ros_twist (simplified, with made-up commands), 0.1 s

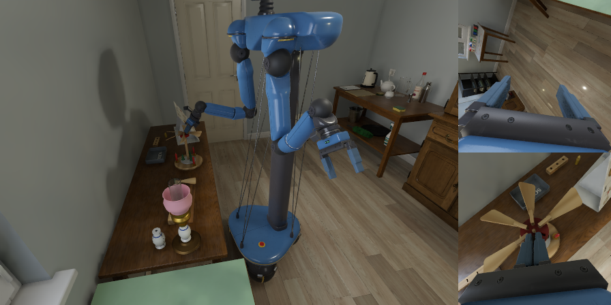R 428 -348 1029, 43 -40 -81, -67 -74 0, 7. L 68 649 1229, -2 68 -74, 17 -72 -67, 94. Base. Camera 601 1096 1668, -27 -82 -50, -94 33 -5

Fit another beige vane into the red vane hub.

right_twist: {linear: {x: 0.000, y: 0.000, z: -0.027}, angular: {x: 0.00, y: 0.00, z: 0.00}}
right_gripper: {position: 0.000}
left_twist: {linear: {x: 0.000, y: 0.000, z: 0.000}, angular: {x: 0.00, y: 0.00, z: 0.00}}
left_gripper: {position: 0.094}
cmd_vel: {linear: {x: 0.000, y: 0.000}, angular: {z: 0.00}}
